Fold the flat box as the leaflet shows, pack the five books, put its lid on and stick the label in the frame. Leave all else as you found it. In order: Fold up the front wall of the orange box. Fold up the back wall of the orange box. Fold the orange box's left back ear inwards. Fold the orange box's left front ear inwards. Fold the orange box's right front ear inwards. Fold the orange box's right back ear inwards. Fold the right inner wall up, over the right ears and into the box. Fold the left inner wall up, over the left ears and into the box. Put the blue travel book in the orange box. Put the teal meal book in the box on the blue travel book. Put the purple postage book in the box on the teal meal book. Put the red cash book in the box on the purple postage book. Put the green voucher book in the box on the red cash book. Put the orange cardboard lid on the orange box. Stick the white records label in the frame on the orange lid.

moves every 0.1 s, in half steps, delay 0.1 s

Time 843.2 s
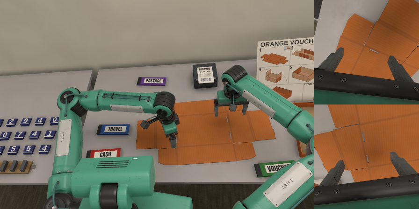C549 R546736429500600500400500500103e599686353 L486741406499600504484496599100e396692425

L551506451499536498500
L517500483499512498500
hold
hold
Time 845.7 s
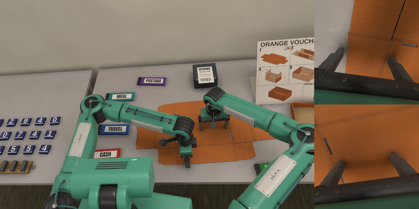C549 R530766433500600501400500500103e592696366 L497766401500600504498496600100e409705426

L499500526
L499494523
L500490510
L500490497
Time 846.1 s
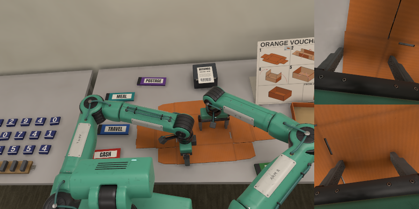C549 R530766433500600500400500500103e592696366 L497765404500600503499497600101e408706427

L501494487
L499502486
L499508496
L499508513
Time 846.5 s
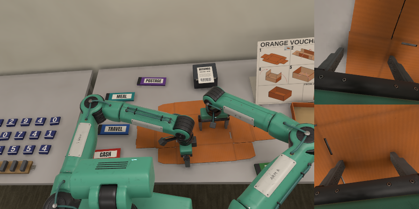C549 R530766433500600501400500500103e592696366 L497766402500600504498496600100e409706426

L499500523
L500496520
L500490510
L500482510
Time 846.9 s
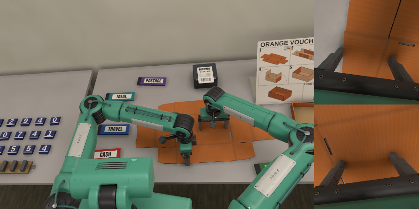C549 R530766433500600501400500500103e592696366 L497765404500600503499497600101e408706427

L498476511
R499528496 L499466516
L500460517
L499456523
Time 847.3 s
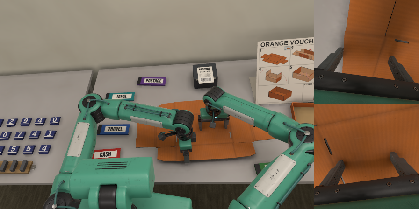C549 R530766434500600501400500501103e592696366 L497760405500600503499497600101e408704426

L500454530
L500454537
L499458543
L499466550e490478497
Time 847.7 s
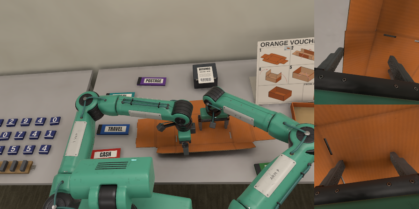C549 R530766434500600501400500501103e592696366 L497751410500600503499497600101e406700426

L498472556
L499482563
L498494568503500500489
L497508571
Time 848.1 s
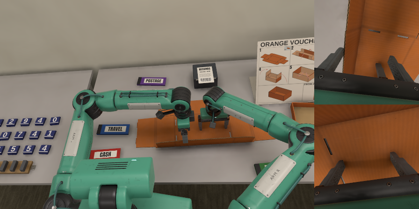C549 R530766434500600501400500501103e592697366 L497745421500600503499497600100e405697426

L498520568504498499485
L496534560
L497540547503500500494
L497530527
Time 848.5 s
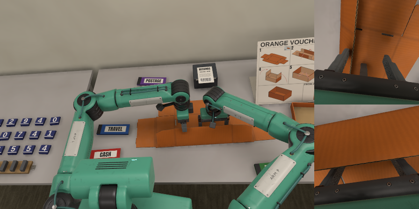C549 R530766434500600501400500501103e592696366 L497750434500600504499496600070e404700426

L498508504
L499484486e496484498
L500460473500500500510e499470496
L501440460
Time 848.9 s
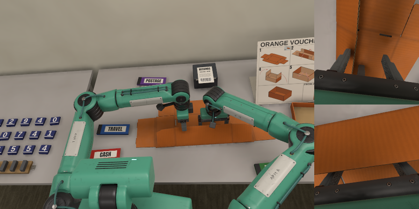C549 R530766434500600501400500501103e592696366 L497750434500600504499496600070e404700426

L501434467502500499522
L500448534
L498468600
L496486587
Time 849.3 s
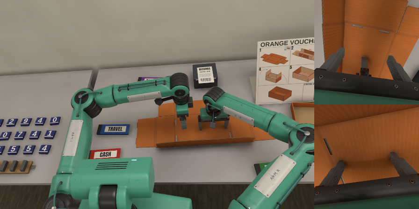C549 R530766434500600501400500501103e592696366 L497738435500600505499495600095e405694425

L497496534
hold
hold
hold
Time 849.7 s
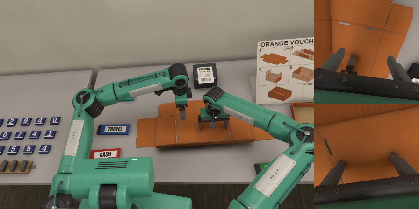C549 R530766434500600501400500501103e592696366 L497737443500600504499496600095e406694425

hold
L501502502
hold
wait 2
L499502454e494492499
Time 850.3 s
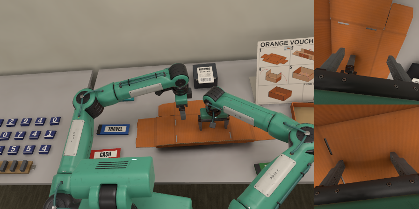C549 R530766434500600501400500501103e592696366 L497737443500600504499496600095e406694425

L500504408500502500503e492488499
L501504386
L502506387
L501506388498502501500
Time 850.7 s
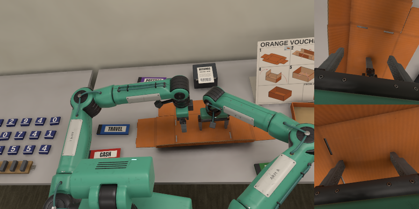C549 R530766434500600501400500501103e592696366 L497738425500600505500495600098e404693425

L500510394e513496498
L501532423e513508501
L500558456e506526505
L500572473e503538508
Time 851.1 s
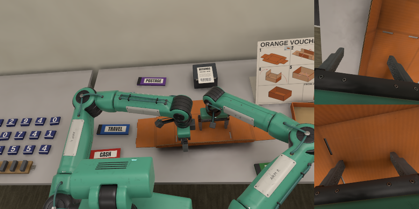C549 R530766434500600501400500501103e592696366 L497743406500600505501495600098e407693425

L498572477e505540506
L499572486e502538506
L500570497
L500560503
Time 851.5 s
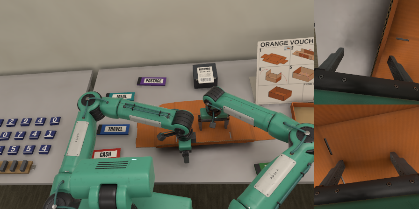C549 R530766434500600501400500501103e592696366 L497759402500600504501496600098e408700426

L500544503
L498522501
hold
hold
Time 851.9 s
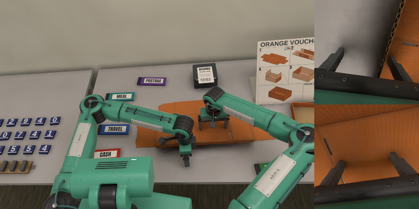C549 R530766434500600501400500501103e592696366 L497766402500600504501496600098e408706427

L498490501
L500476507
L501476542
L502490580500498500500
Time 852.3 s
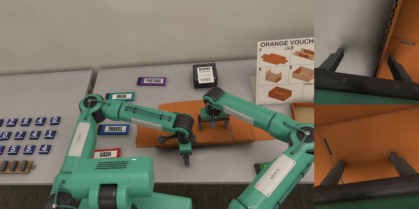C549 R530766434500600501400500501103e592696366 L497762406500600504501496600098e407704426

L501500600500496500500e484502502
L502504595e488502501
L501516559502498499500
L499530523
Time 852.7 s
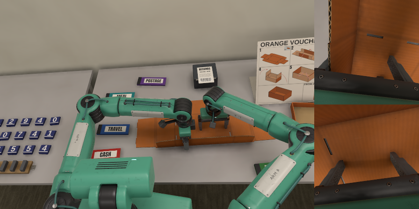C549 R530766434500600501400500501103e592696366 L498763423500600504499496600098e405705427

L500522503
L498514501
hold
hold
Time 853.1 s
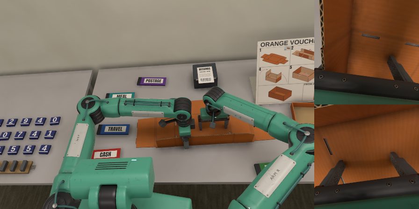C549 R530766434500600501400500501103e592696366 L498765424500600503498497600098e405707427

L500496503
L499480496
L500480463
L499490427502502499500
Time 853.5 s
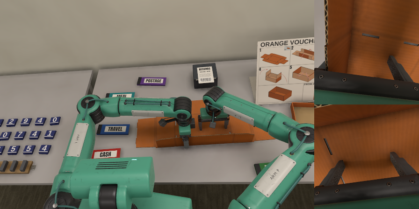C549 R530766434500600501400500501103e592696366 L498763423500600504498496600098e405706427

L499498410500504500500e513490498
L498502415
L498516447
L499530481
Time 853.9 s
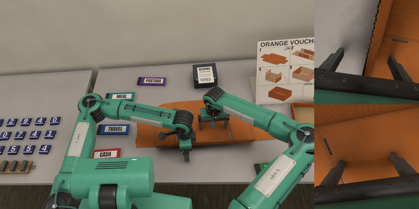C549 R530766434500600501400500501103e592696366 L497763405500600505500495600098e407704426

L499524498
hold
hold
L501506514
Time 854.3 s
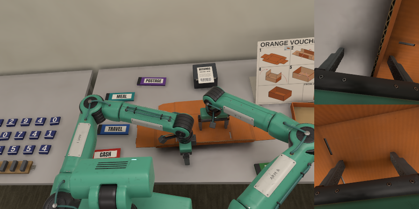C549 R530766434500600501400500501103e592696366 L497766404500600504500496600098e408706427

L499504526
L499498523
L498492511
L500492493
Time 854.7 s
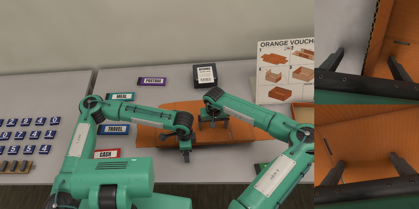C549 R530766434500600501400500501103e592696366 L497766407500600504500496600098e407706427

L500496480
L501504484
L500510497
L499510513
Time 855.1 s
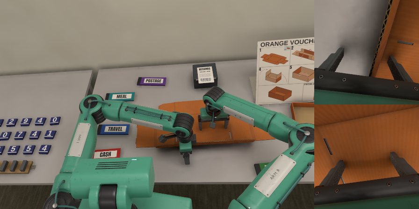C549 R530766434500600501400500501103e592696366 L497766405500600504500496600098e408706427

L499504523
L498498521
L498492511
L500484503
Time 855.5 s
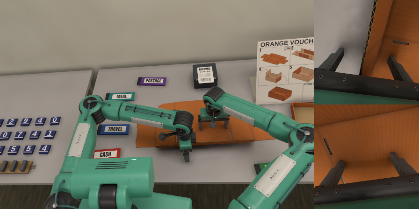C549 R530766434500600501400500501103e592696366 L497765408500600504500496600098e407706427

L500478503
L500470507e499480498
L499462513e496476498
L499460516e496478498
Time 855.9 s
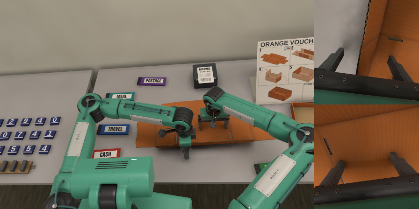C549 R530766434500600501400500501103e592696366 L497759409500600504500496600098e406702426

L498458521e498476497
L500458527e496482498
L500462534e496486498
L499466543
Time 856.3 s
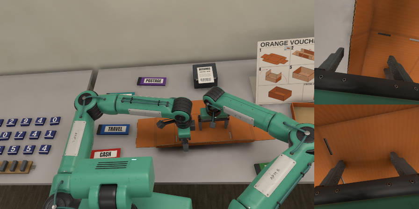C549 R530766434500600501400500501103e592696366 L497751414500600504500496600098e406699426

L498472548
L499482557
L500492562500500500491
L500506564
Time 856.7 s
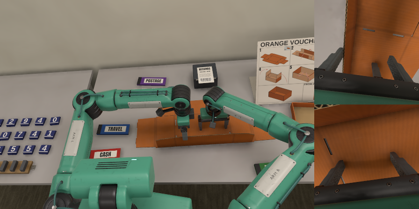C549 R530766434500600501400500501103e592696366 L497746425500600504500496600098e405697426

L499518563502500499486
L499532557e504514502
L500538547503500500494
L499528526
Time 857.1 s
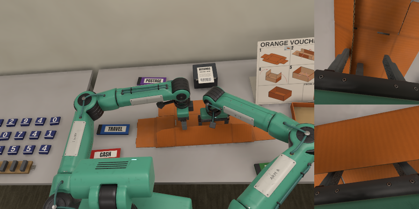C549 R530766434500600501400500501103e592696366 L498751438500600504500496600071e405700426

L498510504
L499488488
L498464474503500500510
L499442461
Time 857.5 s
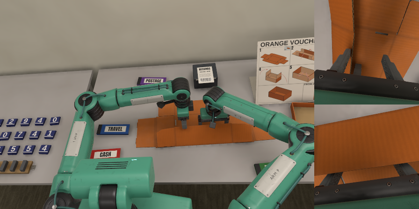C549 R530766434500600501400500501103e592696366 L497749436500600504500496600070e405699426

L500434466500500500526
L501448532
L500468599500500500500e515490497
L498486586e513494498
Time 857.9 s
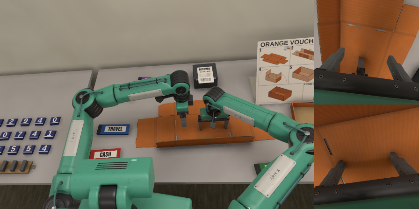C549 R530766434500600501400500501103e592696366 L498738439500600504500496600096e405694425

L497496534
hold
L500500500
L500502507500500500503
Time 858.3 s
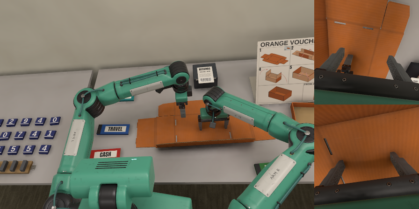C549 R530766434500600501400500501103e592696366 L497737446500600504500496600096e407694425

L499504540496500501500
L498508576492500499504
L498512593490500500500
L497520588490500500500
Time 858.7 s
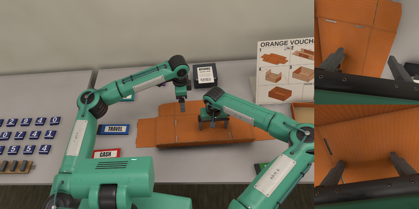C549 R530766434500600501400500501103e592696366 L497738457500600500500500600100e410695425

L500566562e537536500
L499612533e511554505
L498614511e500558507
L498588501e499548506
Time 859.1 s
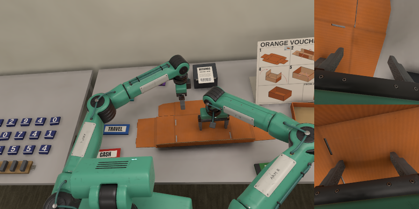C549 R530766434500600501400500501103e592696366 L497754468500600496500504600100e416703425

L500560497e502532503
L500544497
L499524498
hold
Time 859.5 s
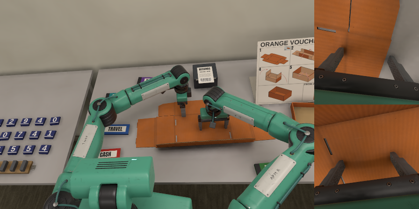C549 R530766434500600501400500501103e592696366 L497765468500600497500503600100e415710426

hold
hold
L501506487496500501500
L502502476
L502496476
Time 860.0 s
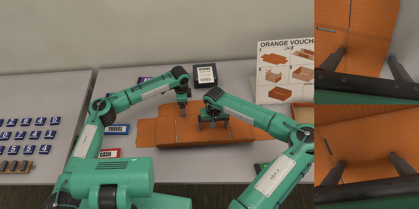C549 R530766434500600501400500501103e592696366 L497765468500600497500503600101e415710426

L502492489
L502490503
L502496513
L501504514
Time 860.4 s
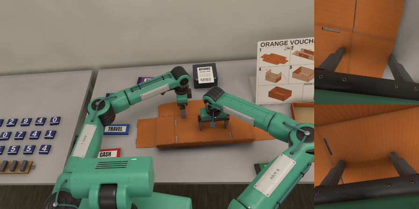C549 R530766433500600501400500500103e592696366 L498764466500600497500503600100e415710426

L500512503
L499508488
L499504478
L499498481
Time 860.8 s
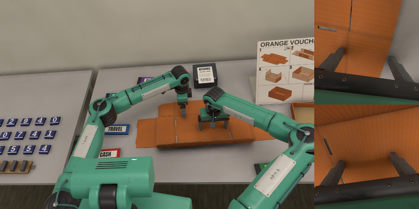C549 R530766433500600501400500500103e592696366 L498765466500600497500503600100e414711426

L500492490
L501484492
L503476490
L502468486e502482499
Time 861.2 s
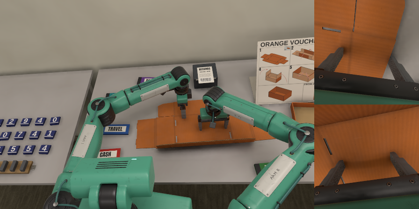C549 R530766433500600500400500500103e592696366 L497764465500600497500503600101e414710426

L501460482e496476498
L502454476e493476497
L502454472e494478499
L504456465
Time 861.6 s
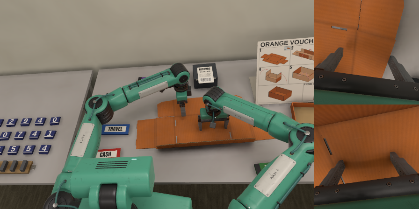C549 R530766433500600500400500499103e592696366 L497757463500600497500503600101e413705426

L502458459
L502466452
L503472446
L503482436
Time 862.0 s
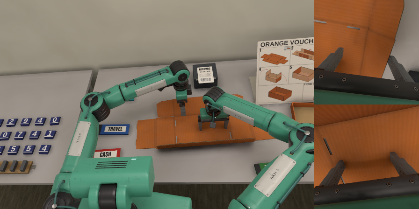C549 R530766433500600501400500499103e592696366 L497748456500600497500503600101e410701426

L502494432496502501489e486498501
L502508432e488502501
L502520434497500500481e487508502
L499534441e488518504
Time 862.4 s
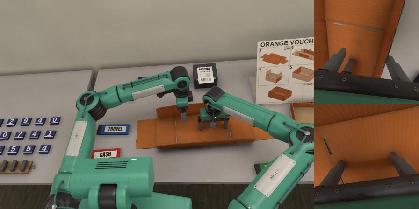C549 R530766433500600501400500499103e592696366 L498746443500600497500503600090e407699426

L499538454497500500494e492518503
L500530476
L500508497
L499484516
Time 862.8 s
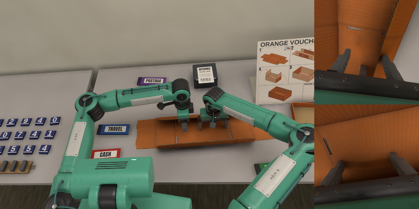C549 R530766433500600501400500499103e592696366 L498752433500600497500503600070e405702426

L500460530497502500510
L501442542
L500436552
L499446584500500500490
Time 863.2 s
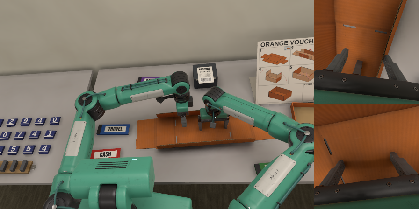C549 R530766433500600501400500499103e592696366 L498745439500600496501504600080e406699426

L499464604e539480492
L500486574e531492495
L498494528e513496498
L498500504
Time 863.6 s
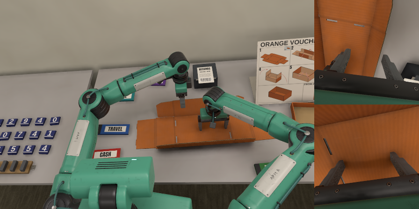C549 R530766433500600501400500499103e592696366 L498736456500600495501505600070e412695424

hold
hold
hold
L466496527500498497490
